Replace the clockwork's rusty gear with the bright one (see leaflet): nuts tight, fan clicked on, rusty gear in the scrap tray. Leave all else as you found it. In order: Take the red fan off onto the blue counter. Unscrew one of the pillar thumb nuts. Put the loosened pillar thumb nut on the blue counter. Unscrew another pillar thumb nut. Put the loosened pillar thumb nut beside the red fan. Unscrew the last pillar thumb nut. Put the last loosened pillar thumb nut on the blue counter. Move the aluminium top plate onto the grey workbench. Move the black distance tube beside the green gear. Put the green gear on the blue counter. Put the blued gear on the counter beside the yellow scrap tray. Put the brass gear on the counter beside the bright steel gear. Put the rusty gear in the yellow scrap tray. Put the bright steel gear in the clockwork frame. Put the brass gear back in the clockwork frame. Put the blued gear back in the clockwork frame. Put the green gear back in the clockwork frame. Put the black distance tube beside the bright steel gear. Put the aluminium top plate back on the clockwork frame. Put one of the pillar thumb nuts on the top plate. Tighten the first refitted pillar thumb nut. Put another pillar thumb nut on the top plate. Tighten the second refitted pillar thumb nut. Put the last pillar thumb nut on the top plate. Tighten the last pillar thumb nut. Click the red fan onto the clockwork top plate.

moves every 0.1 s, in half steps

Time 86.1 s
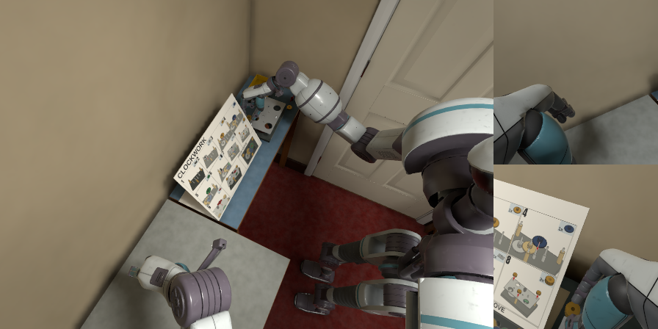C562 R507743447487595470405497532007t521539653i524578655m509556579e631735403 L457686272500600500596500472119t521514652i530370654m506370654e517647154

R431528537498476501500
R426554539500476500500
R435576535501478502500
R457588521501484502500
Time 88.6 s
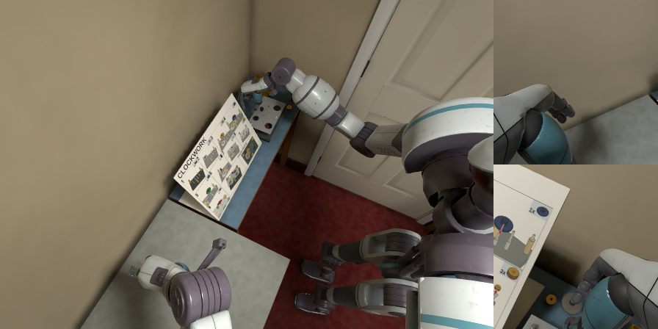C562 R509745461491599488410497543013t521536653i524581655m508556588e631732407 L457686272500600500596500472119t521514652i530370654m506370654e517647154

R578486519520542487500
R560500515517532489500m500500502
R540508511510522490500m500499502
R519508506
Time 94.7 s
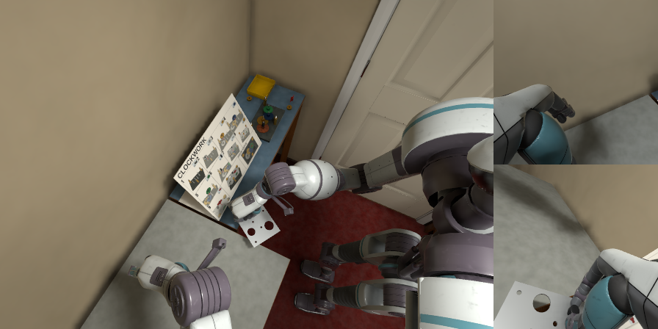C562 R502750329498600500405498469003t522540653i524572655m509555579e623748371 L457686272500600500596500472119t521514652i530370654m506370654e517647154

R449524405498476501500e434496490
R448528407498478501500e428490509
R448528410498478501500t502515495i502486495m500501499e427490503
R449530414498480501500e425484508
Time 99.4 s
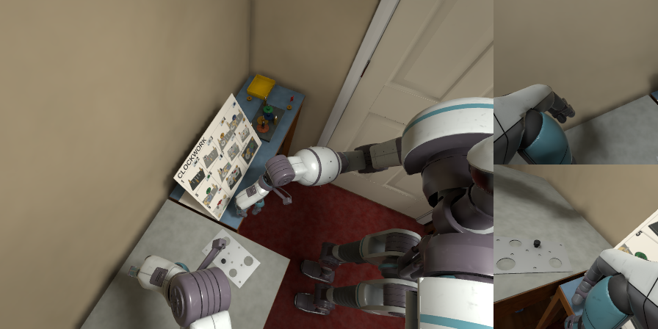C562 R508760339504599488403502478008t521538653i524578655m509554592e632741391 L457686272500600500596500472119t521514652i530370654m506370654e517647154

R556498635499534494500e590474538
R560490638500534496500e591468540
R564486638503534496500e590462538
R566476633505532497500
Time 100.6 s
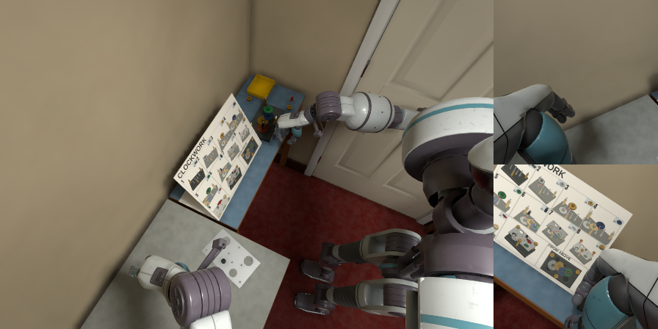C562 R545738412499600495407501536008t521538653i524578655m509554592e682712413 L457686272500600500596500472119t521514652i530370654m506370654e517647154

R525456543507510501500e527460524
R522462536507508501500e523462522
R516468526505506502500e518468517
R511476517505504502500e511476512
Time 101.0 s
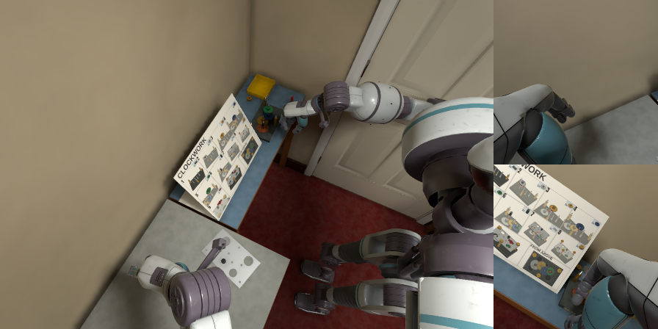C562 R550730420498600500409498542008t521538653i524578655m509554592e687704418 L457686272500600500596500472119t521514652i530370654m506370654e517647154

R507488510e506486508
R503494505
hold
hold
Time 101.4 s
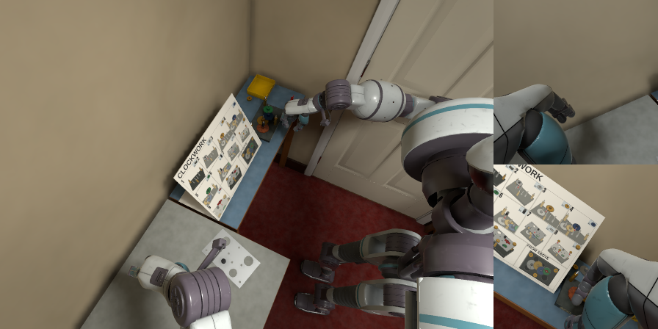C562 R551728421497600501410497543008t521538653i524578655m509554592e688702419 L457686272500600500596500472119t521514652i530370654m506370654e517647154

hold
R498502501
R487510514
R472522528
R456534546
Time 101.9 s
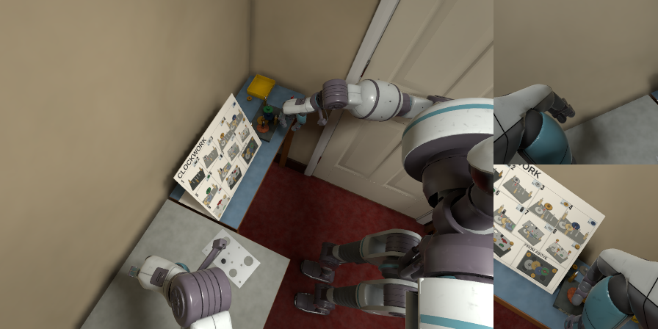C562 R548730424498600501410497543008t521538653i524578655m509554592e685702420 L457686272500600500596500472119t521514652i530370654m506370654e517647154

R444542557
R438546562
R438548562
R440546561
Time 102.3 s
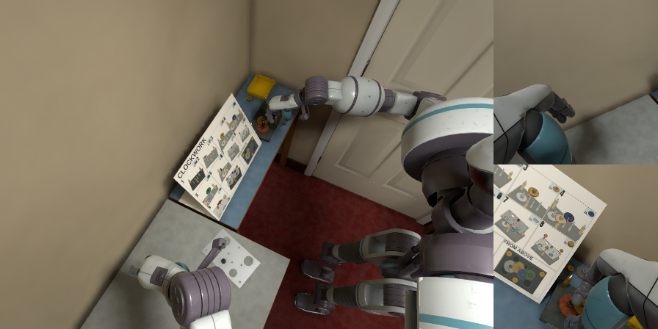C562 R536740437498600501410498543008t521538653i524578655m509554592e674703426 L457686272500600500596500472119t521514652i530370654m506370654e517647154

R442544558
R453536548
R466526534
R483514518
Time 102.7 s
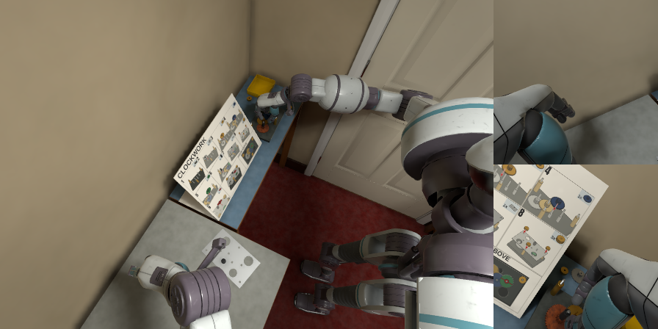C562 R526748447498600501410498543008t521538653i524578655m509554592e665705430 L457686272500600500596500472119t521514652i530370654m506370654e517647154

hold
hold
hold
hold
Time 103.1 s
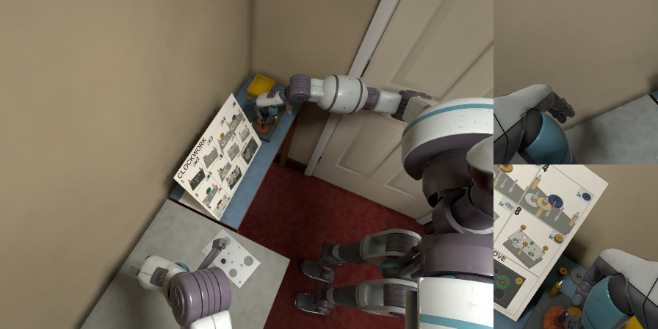C562 R525748448498600501410497543008t521538653i524578655m509554592e664705429 L457686272500600500596500472119t521514652i530370654m506370654e517647154

hold
R497510499
R496520497
R496528497
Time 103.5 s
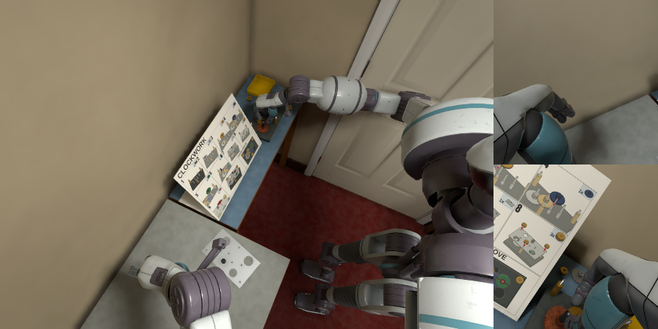C562 R525750448498600501410497543008t521538653i524578655m509554592e664706429 L457686272500600500596500472119t521514652i530370654m506370654e517647154

R499528498
R499526498
R500520500
hold
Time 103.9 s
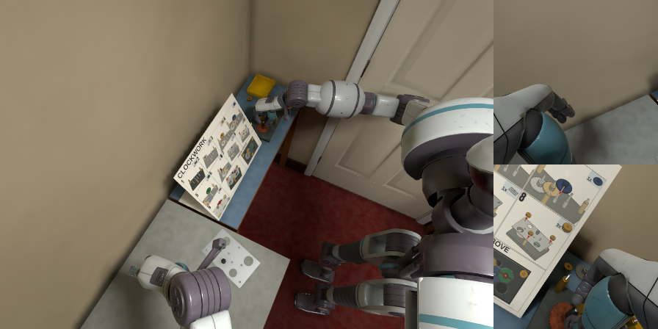C562 R524756448498600501410497543008t521538653i524578655m509554592e664709427 L457686272500600500596500472119t521514652i530370654m506370654e517647154

hold
hold
Rt500503500i500498500
Rt500505500i500496500
hold
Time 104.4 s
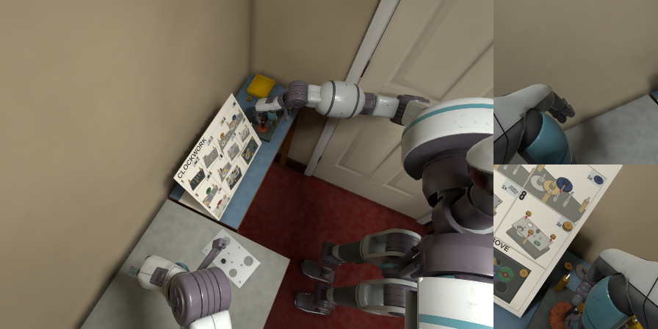C562 R524756448498600501410497543006t521539653i524577655m509554592e664709427 L457686272500600500596500472119t521514652i530370654m506370654e517647154

Rt500499500i500496500
R500500500t500499500i500496501
Ri500496501
Ri501494500
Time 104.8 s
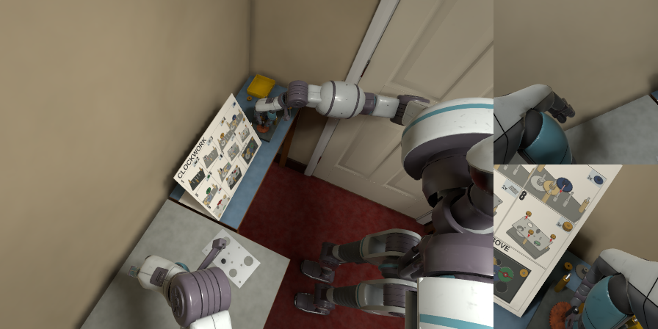C562 R524756448498600501410497543004t521539654i524572656m509554592e664709427 L457686272500600500596500472119t521514652i530370654m506370654e517647154

Rt500503500i500496499
Rt501507499i501494498m500500499
Rt501509497i501492497m500499496
hold
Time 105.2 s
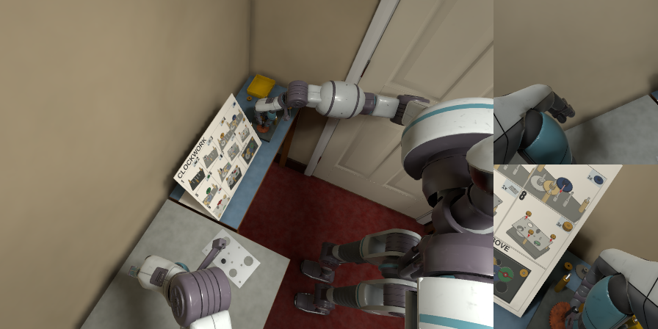C562 R524756448498600501410497543001t521541654i524570655m509554591e664709427 L457686272500600500596500472119t521514652i530370654m506370654e517647154

Rt501509498i502491498m500500496
Rm500500496
Ri501491497m500500496
hold
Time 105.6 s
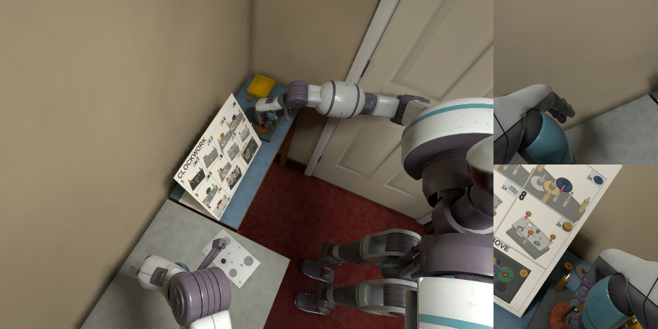C562 R524756448498600501410497543000t522541654i525570656m509554585e664709427 L457686272500600500596500472119t521514652i530370654m506370654e517647154

R500492500i501491497m500500496
R500478500
R500464500m500500496
R500458500
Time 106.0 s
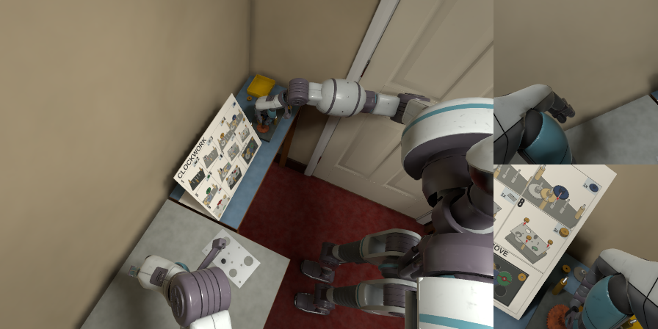C562 R524753448497600501410497543000t522541654i524570656m509554582e664707428 L457686272500600500596500472119t521514652i530370654m506370654e517647154

R500450504m500501498
R499440512499502498500
R502440529
R505454547498504501500
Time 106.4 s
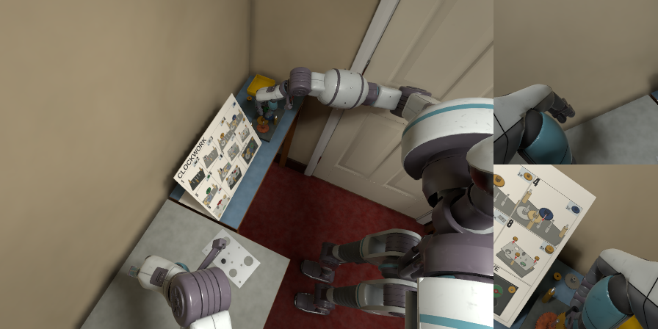C562 R524740450498600501410498544001t522541654i524570656m509555579e663702432 L457686272500600500596500472119t521514652i530370654m506370654e517647154

R506476571498504501500
R509498593500506500500
R509516602502506499500
R511530601500506500500
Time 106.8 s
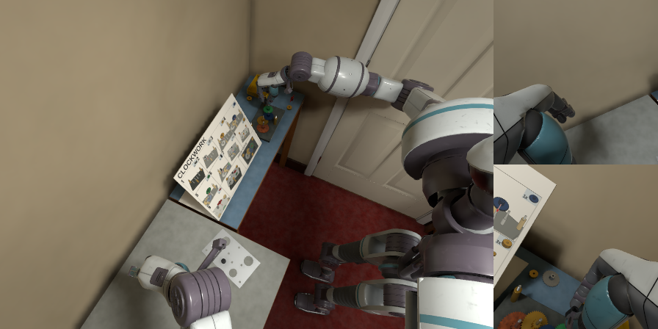C562 R526737466498600501412498547001t522541654i524570656m509555579e663698436 L457686272500600500596500472119t521514652i530370654m506370654e517647154

R509534588500506500500
R507530569
R504518541
R502508517
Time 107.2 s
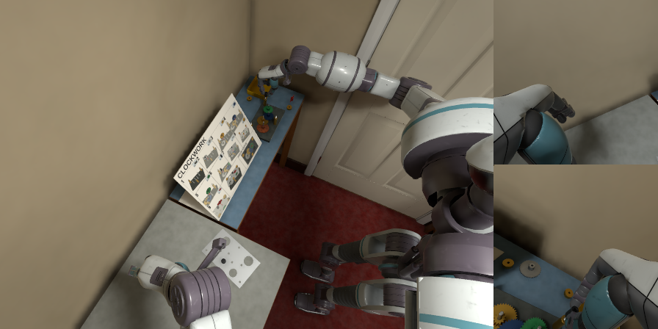C562 R528744484498600500413498549001t522541654i524570656m509555579e661697437 L457686272500600500596500472119t521514652i530370654m506370654e517647154

hold
hold
hold
hold
R498502501
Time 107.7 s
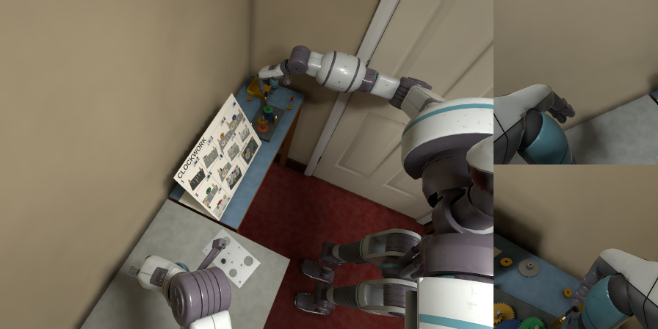C562 R528744484498600501413498549001t522541654i524570656m509555579e661697437 L457686272500600500596500472119t521514652i530370654m506370654e517647154

R496504502499502503500
R498508501
R501512502498500501500
R501516502
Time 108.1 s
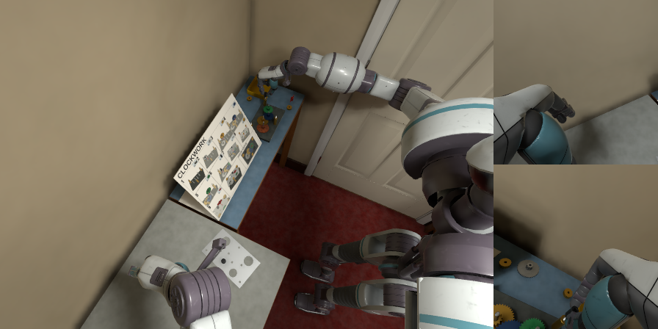C562 R527746484497600500413497550001t522541654i524570656m509555579e661698436 L457686272500600500596500472119t521514652i530370654m506370654e517647154

R500518500
R500518500
R500516500
hold
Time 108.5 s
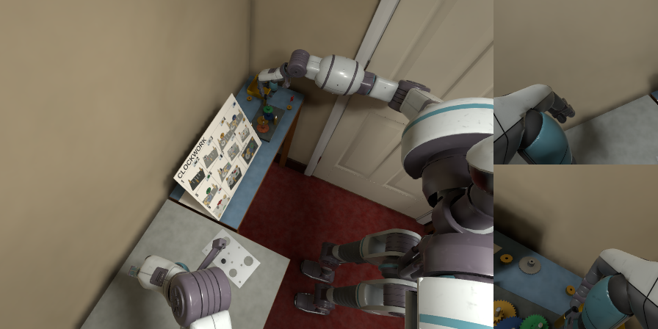C562 R528749484497600500413497550001t522541654i524570656m509555579e661700435 L457686272500600500596500472119t521514652i530370654m506370654e517647154

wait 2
R498504501t499507498i501494498m500501500
Rt500502499i501498499m500501500
Rt501500500i500501500m500499500
Rt501500500m500499500
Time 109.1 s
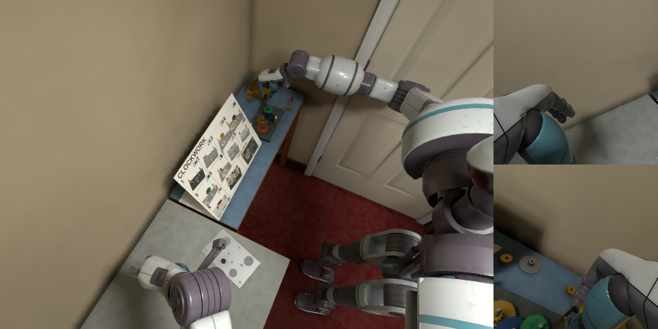C562 R527750484497600500413497550002t522540654i525570655m509556579e660700435 L457686272500600500596500472119t521514652i530370654m506370654e517647154

R500502500t500499500i499501500
Ri500501500
Rt500497500i499504500
Rt500496500i499507500m500500502
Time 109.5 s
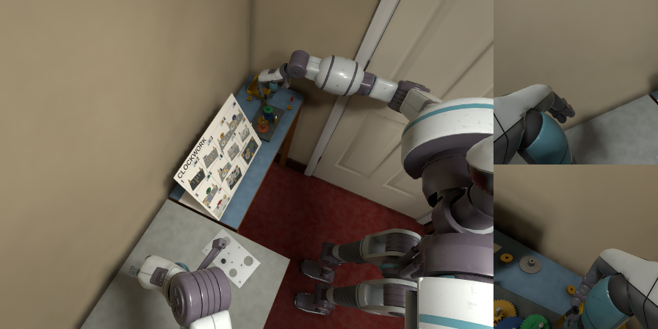C562 R527750484497600500413497550006t522537654i524573655m509555579e661700435 L457686272500600500596500472119t521514652i530370654m506370654e517647154

Rt500498500i499505500m500500505
Rt500501500
R500498500t500503500m500500509
R500486500
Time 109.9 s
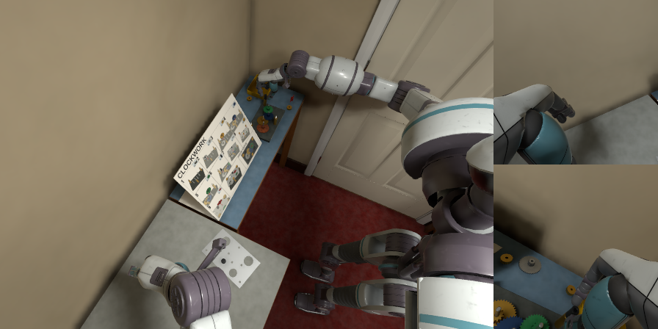C562 R527750484497600500413497550007t522538654i523577655m509554588e661700435 L457686272500600500596500472119t521514652i530370654m506370654e517647154

R501474497m499501505
R502466490m499500503
R507470478502498499500m500500502
R512486462m500500502
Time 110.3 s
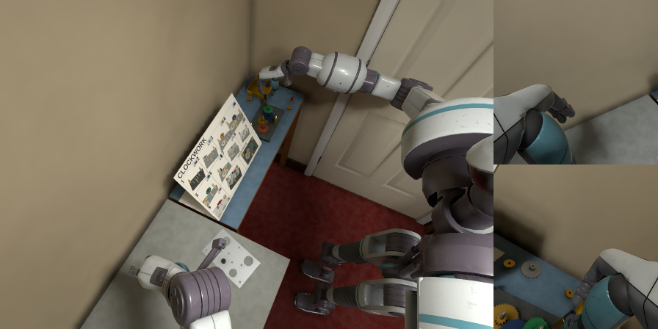C562 R528743481497600501413497549007t522539654i523577655m508555592e662698436 L457686272500600500596500472119t521514652i530370654m506370654e517647154

R515502447502496499500m500500501
R515512447
R511512460
R506510477499498498500
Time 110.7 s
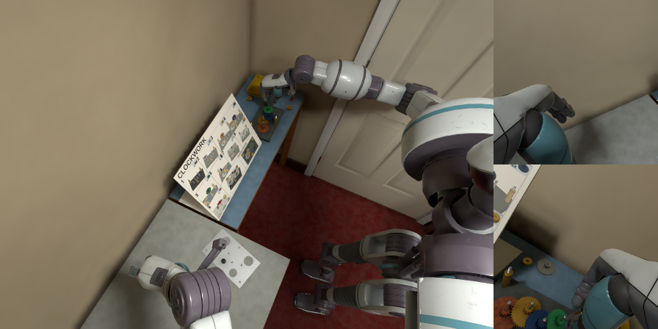C562 R531745471497600502412497548007t522539654i523577655m508555593e667700432 L457686272500600500596500472119t521514652i530370654m506370654e517647154

hold
hold
hold
hold
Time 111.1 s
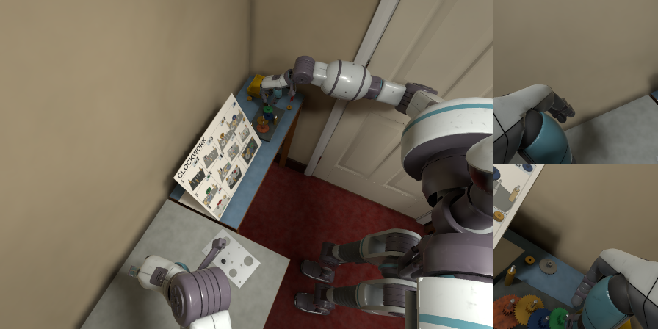C562 R531746471498600501412497547007t522539654i523577655m508555593e667700433 L457686272500600500596500472119t521514652i530370654m506370654e517647154

R499514498
R498528496
R499536498
R500534500
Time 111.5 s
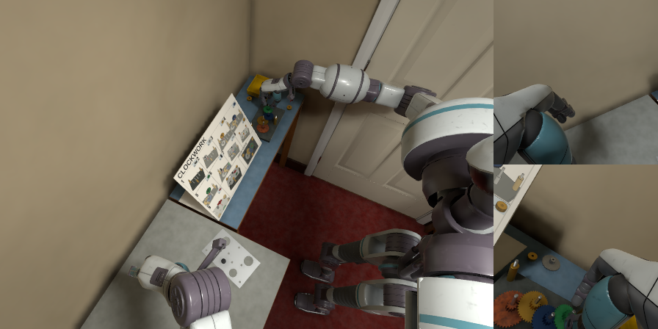C562 R531751470498600501412498547007t522539654i523577655m508555593e667702431 L457686272500600500596500472119t521514652i530370654m506370654e517647154

R500530500
R500522500
R500512500
hold
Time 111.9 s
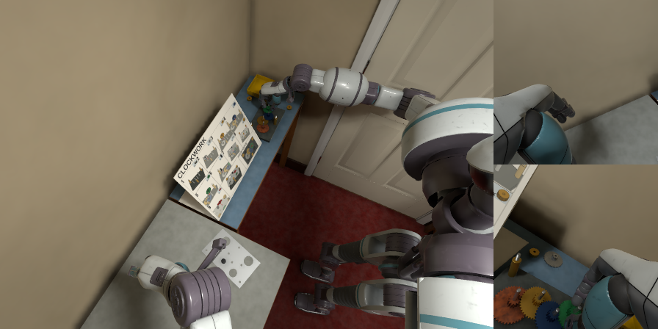C562 R531755470498600501412497547007t522538654i523577655m508555593e666704430 L457686272500600500596500472119t521514652i530370654m506370654e517647154

hold
Rt499501499i500499499
Rt500504499i501498499
Rt500506500i500498500
Ri500499500
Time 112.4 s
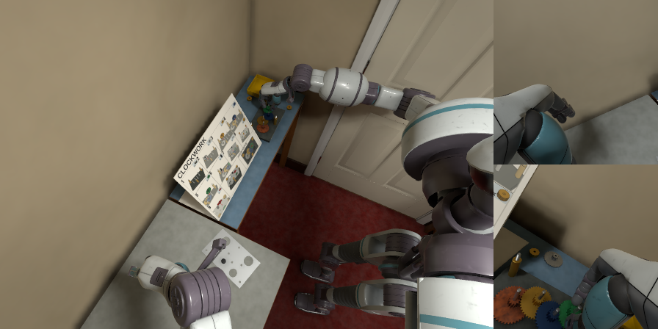C562 R531755470498600501412497547006t521539654i524578655m508555593e667704430 L457686272500600500596500472119t521514652i530370654m506370654e517647154

Rt500503499i500496499
Rt500506498i501492498m500500497
Rt501506497i501493498m500499496
Rt501509497i501493498m500500496
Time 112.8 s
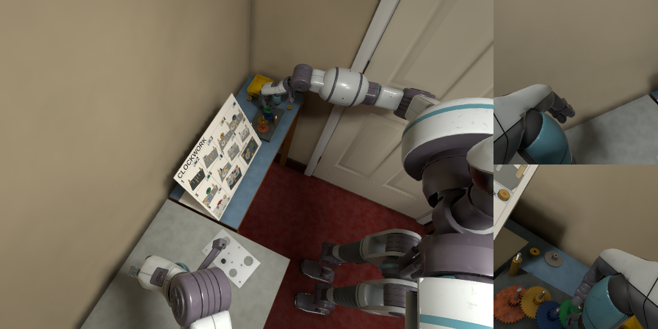C562 R531755470498600501412498547002t521541653i524573654m508554589e667704430 L457686272500600500596500472119t521514652i530370654m506370654e517647154

Rt501510497i501493498m500500496
Rt501511498i501492498m500500496
Rm500500496
Rt501511497m500500496
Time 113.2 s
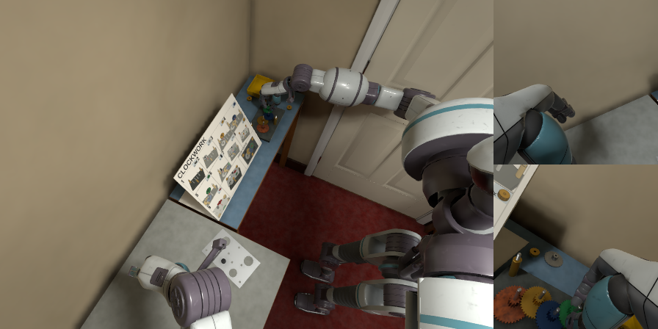C562 R531755470498600501412498547002t521542653i524573654m508555584e667704430 L457686272500600500596500472119t521514652i530370654m506370654e517647154

R498500501
R498488501m500500496
R498472501
R498460501
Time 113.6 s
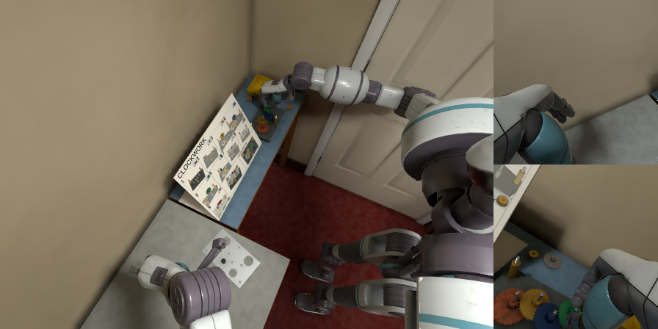C562 R531752470498600501412498547002t521541653i524573654m509555580e667703431 L457686272500600500596500472119t521514652i530370654m506370654e517647154

R498454501m500501498
R499450503
R504446507
R512448518
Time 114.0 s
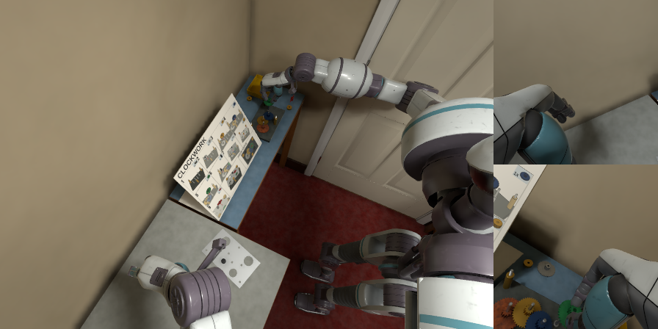C562 R531742471498600502412497547002t521542653i524573655m509556579e667699433 L457686272500600500596500472119t521514652i530370654m506370654e517647154

R522456533
R531476549500502500500
R538500559
R541534560
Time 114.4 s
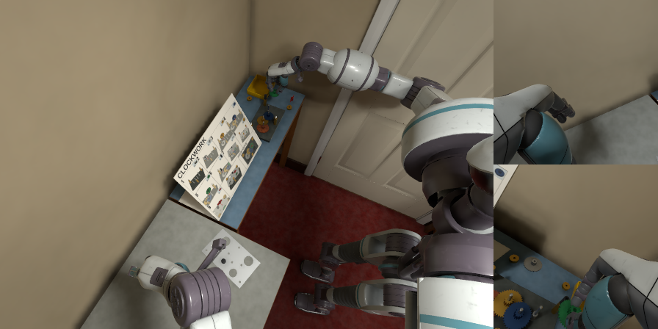C562 R537737480498600501412497548002t521542653i524573655m509556579e671695434 L457686272500600500596500472119t521514652i530370654m506370654e517647154

R537560557
R529584546
R521590534500502500500
R513590520
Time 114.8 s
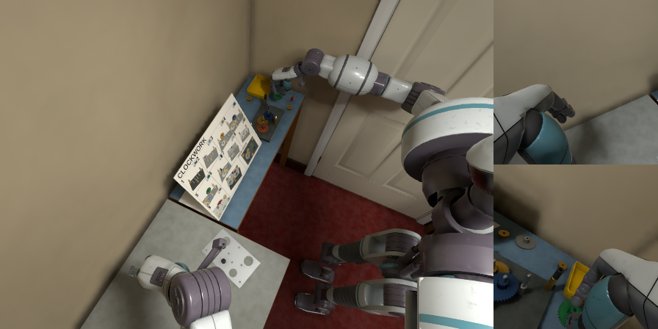C562 R544753491498600501413498548002t521542653i524573655m509556579e672698431 L457686272500600500596500472119t521514652i530370654m506370654e517647154

R507584510
R503560501
R499536498
R500514500
